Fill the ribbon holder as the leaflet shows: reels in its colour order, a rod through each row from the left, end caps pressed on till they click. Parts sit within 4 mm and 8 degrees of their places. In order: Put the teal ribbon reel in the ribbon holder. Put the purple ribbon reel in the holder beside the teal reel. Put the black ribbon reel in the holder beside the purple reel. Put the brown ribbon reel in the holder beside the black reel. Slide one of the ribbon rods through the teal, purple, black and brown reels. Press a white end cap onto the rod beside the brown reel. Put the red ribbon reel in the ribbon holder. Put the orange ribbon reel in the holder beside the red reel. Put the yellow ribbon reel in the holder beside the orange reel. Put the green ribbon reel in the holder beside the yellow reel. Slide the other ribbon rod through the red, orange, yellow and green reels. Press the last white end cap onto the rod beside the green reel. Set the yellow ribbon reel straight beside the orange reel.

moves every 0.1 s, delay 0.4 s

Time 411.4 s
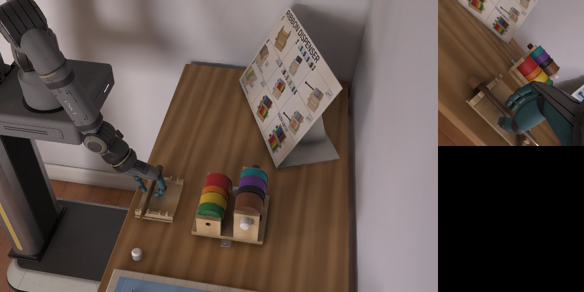C545 R455758464500600500598500483022t513522604i518556605m504556605e398640477

Rt500503500i500495500m500495500
Rt500503500i500499499m500495500
Rt500503500i500500499m500497500
Rt500501500i500496499m500499499
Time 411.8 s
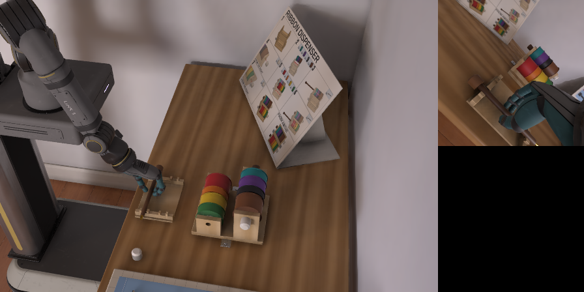C545 R455757464500600500599500483014t513525604i518550605m504551605e398640477

Rt500505499i499493499m500498499
Rt501509497i499491497m500497498
Rm500496498
Rt501510497i499491497m500495498
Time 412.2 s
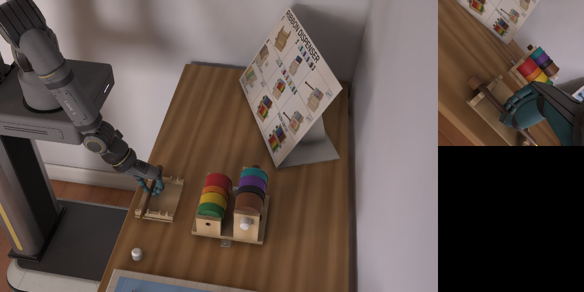C545 R455757464500600500599500483009t513527604i518549605m504548606e398640477

R500498500
R503486503
R508474507500500499500
R521474520499500497500
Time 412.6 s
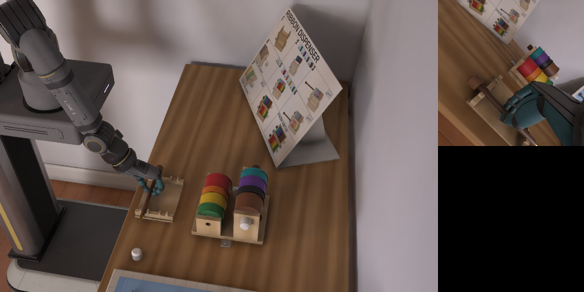C545 R455757464500600500599500483007t513528604i518547605m503548605e398640477

R535484533499500495500
R545494542499500494500
R548498544499500493500
R547500544498500492500
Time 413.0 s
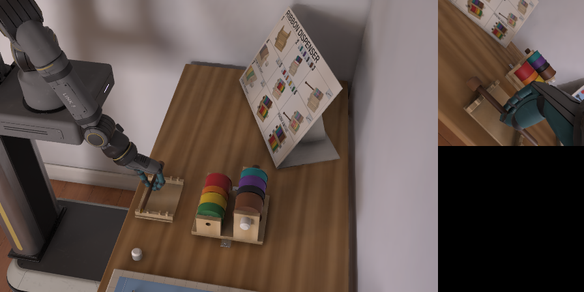C545 R457751466501600500599499483006t513528604i517546606m503547605e396637480

R547500544498500492500
R546500544499500493500
R547500542499500492500
R548499531498500490500
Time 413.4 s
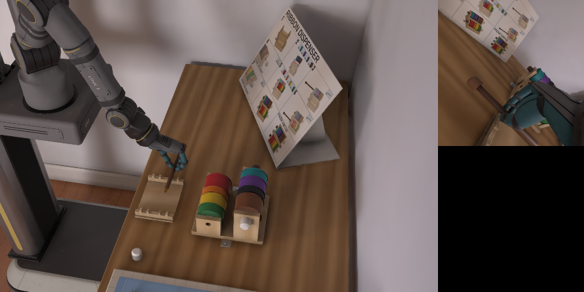C545 R473749481509600499598491483006t513528604i517546606m503547605e407634489

R548498516497500487500
R537501498498500488500
R524505487499500490500
R511505486499500494500
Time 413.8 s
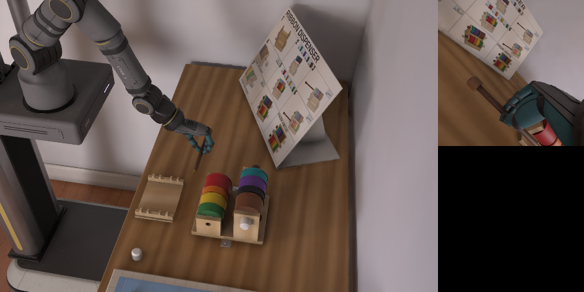C545 R491749497518598497597481483006t513528604i517546606m503547605e420637498

R504503492
hold
R500500499500500499500
Rt500511497m500497499
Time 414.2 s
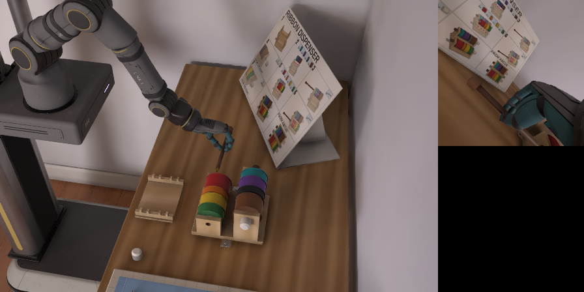C545 R504750497532595495593468484006t513528604i517546606m503547605e428644499

hold
hold
R500499499502499500500
R500498497503498499500
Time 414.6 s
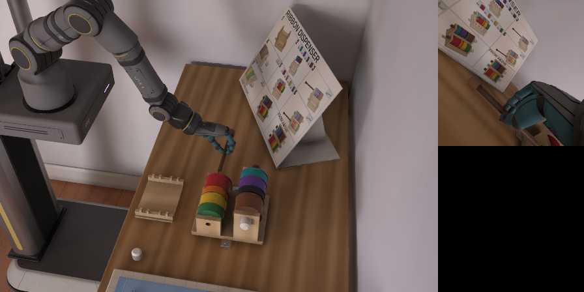C545 R505750496533594494593466484006t513528604i517546606m503547605e428646498

R500497494504498499500
R500498492504498499500
R499499489
R498500486
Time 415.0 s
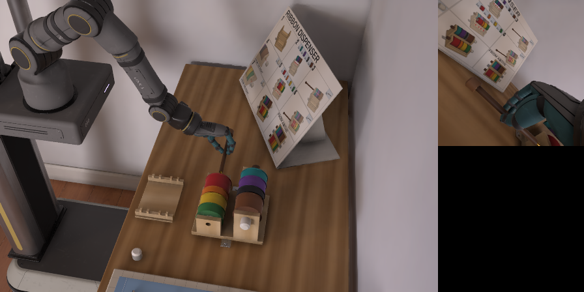C545 R505750496534594495593466484006t512528604i517546606m503547605e428646497

R498499488
R498499491t501510497i500492497m501496498
R499500496
Rt501497501i501501501m500500501
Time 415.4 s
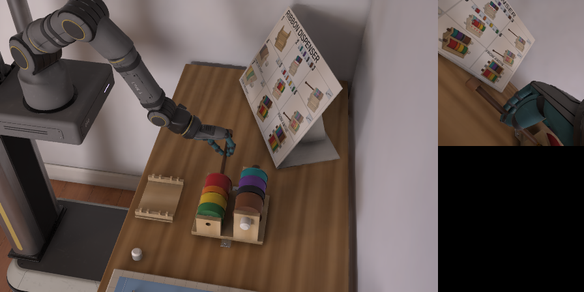C545 R505750493535594500593466485006t512528604i517546606m503547605e426646493

R500500498t500500502i500500501m500498502
hold
Rt500503500i500499500m500498500
Ri500498499
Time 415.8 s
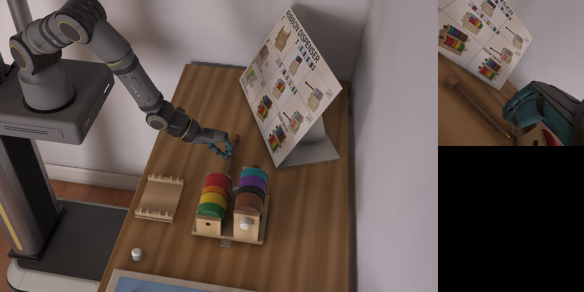C545 R504750490535594500593466485000t512534603i517542604m504543604e425646491

Rt501506498i500495499m500498499
R502501502500500503500t501503499i500499500m500501500
R505503506501500507500t500494500i500507501m500509500
R508504509501500510500t500487500i501515500m500515500
R509505510502500511500t500485500i500513499m500515500
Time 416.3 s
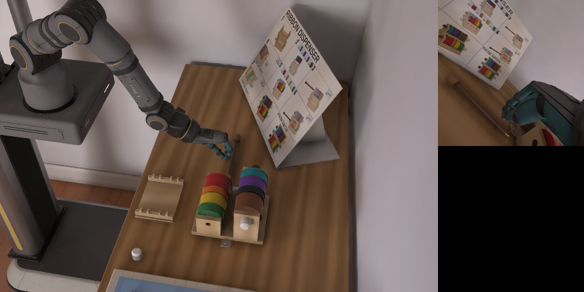C545 R504750489535594500593466485000t512534605i518542605m504542605e425646491

R509505510502500511500i500513499m500511500
R508505510502500512500t500495500i499507499
R509505511501500512500
R509505511501500512500i500501500
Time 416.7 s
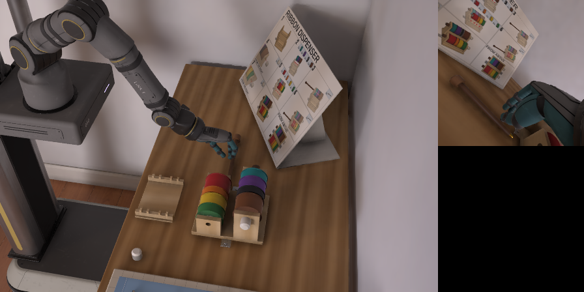C545 R506751492526596501595474485012t512527604i518550607m504552605e426646493

R509504510501500511500
R507503508501500509500
R505502505501500506500
R502501503
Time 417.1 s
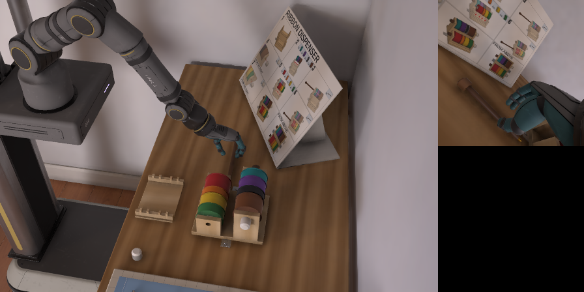C545 R508753496512599503598489484028t512519604i517559605m504560605e429647498

R500500501500500501500
R500500500
hold
hold
